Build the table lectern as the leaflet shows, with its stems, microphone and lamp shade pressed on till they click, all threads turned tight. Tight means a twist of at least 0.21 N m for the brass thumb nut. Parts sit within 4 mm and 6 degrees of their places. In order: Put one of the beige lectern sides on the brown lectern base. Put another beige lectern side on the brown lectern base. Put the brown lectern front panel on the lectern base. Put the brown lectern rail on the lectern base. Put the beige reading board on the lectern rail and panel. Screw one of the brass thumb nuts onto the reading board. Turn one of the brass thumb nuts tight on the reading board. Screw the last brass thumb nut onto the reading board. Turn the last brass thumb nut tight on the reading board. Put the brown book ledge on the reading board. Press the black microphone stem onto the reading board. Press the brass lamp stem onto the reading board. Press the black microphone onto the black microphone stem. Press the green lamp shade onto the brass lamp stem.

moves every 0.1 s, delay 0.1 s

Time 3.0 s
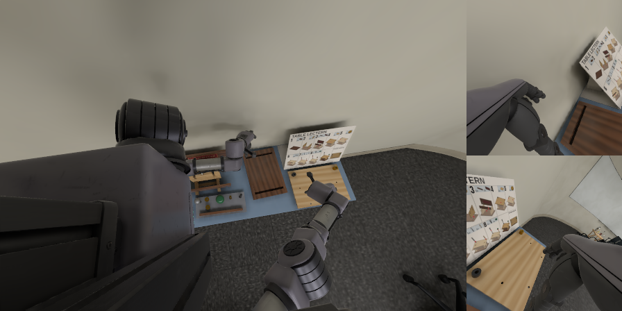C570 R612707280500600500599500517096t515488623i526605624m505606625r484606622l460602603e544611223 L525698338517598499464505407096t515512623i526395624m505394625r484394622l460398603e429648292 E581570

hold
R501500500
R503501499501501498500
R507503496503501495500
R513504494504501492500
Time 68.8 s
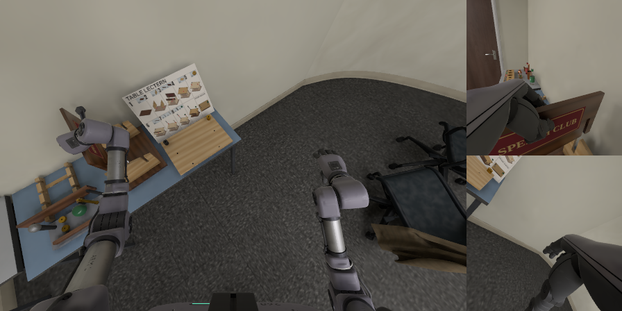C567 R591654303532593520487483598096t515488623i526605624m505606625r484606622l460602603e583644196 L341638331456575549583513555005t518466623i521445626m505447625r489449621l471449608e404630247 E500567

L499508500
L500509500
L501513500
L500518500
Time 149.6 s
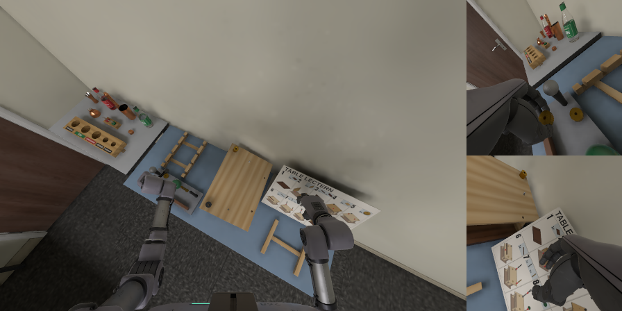C567 R578680264512599494492507599040t515519624i523574625m505574625r489540566l473538559e571641163 L396705301500600501588500452021t514471624i522435625m505435625r488459558l473462553e432652208 E500567

L500471499
L500483499
hold
L500500501
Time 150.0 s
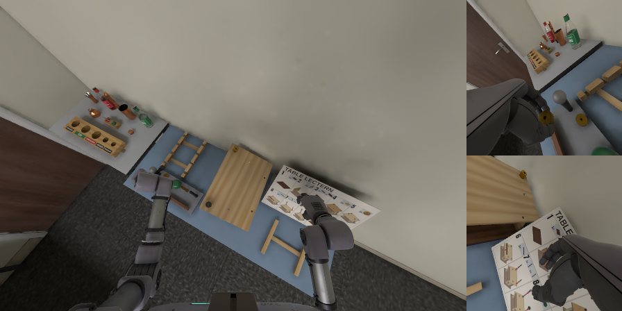C567 R578680264512599494492507599040t515519624i523574625m505574625r489540566l473538559e571641163 L396697300500600500588500452021t515471624i522434625m505435625r488458556l472461551e431652207 E500567

hold
hold
hold
R500498500 L500498500
R500494500e500494501 L500494500e500494500
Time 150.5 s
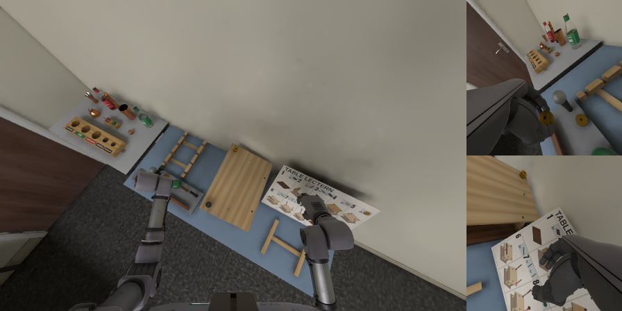C567 R578680264512599494492507599040t515519624i523574625m505574625r489540566l473538559e570641163 L396697301500600500588500452021t515471624i522434625m505435625r488458556l472461551e431652207 E500567

R500487500e500486501 L500487500e500486500
R500481500e500480500 L500481500e500480500
R500476500e501479501 L500476500e500479500
R500474500e501479501 L500474500e499479500
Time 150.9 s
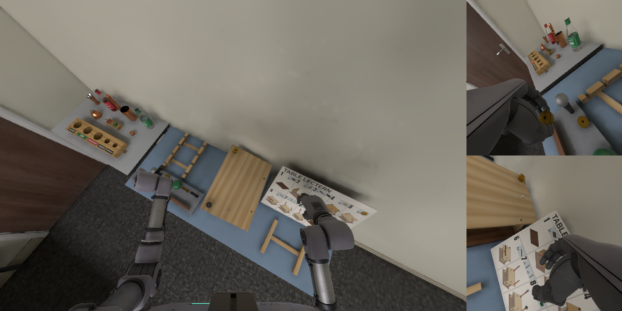C567 R577680263512599494492507599040t515519624i523574625m505574625r489540566l473538559e569640163 L395697301500600500588500452021t515471624i522434625m505435625r488458556l472461551e429651208 E500567

R500477500e500480501 L500477500e500479500
R500479500e500480501 L500479500e500479500
R500479500e500479501 L500479500e500479500
R500480500e500480501 L500480500e500479500
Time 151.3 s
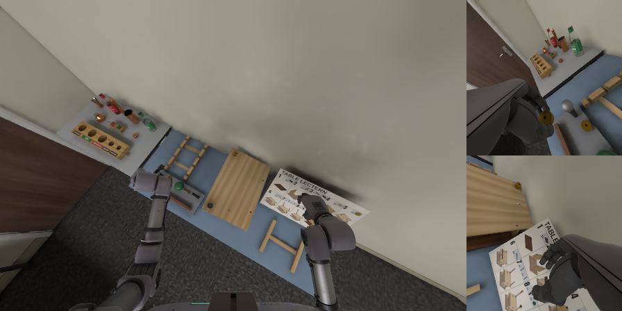C567 R570675263512599493494507600040t515519624i523574625m505574625r489540566l473538559e561636163 L389692303500600500587500450021t515471624i522434625m505435625r488458556l472461551e421647209 E500567

R500480500e500480501 L500480500e500480500
R500481500e500480500 L500480500e500480500
R500480500e500480501 L500479500e500480500
R500480500e500480500 L500480500e500479500
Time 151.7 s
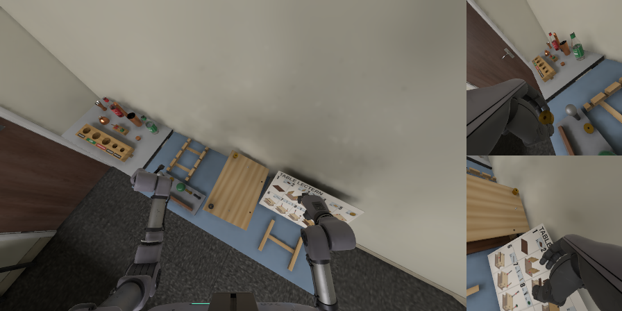C567 R577676265512599494492507599040t515519624i523574625m505574625r489540566l473538559e570637165 L395693302500600500588500452021t515471624i522434625m505435625r488458556l472461551e429648209 E500567

R500480500e500480501 L500480500e500479500
R500481500e499479500 L500481500e501479500
R500485500e498479500 L500484500e501479500
R500492500e498486500 L500491500e501486500
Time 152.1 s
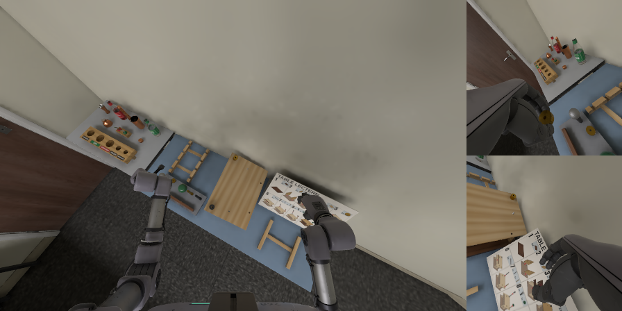C567 R576676264512599494493507599040t515519624i523574625m505574625r489540566l473538559e568639164 L395694303500600500587500451021t515471624i522434625m505435625r488458556l472461551e428649209 E500567

hold
hold
hold
hold
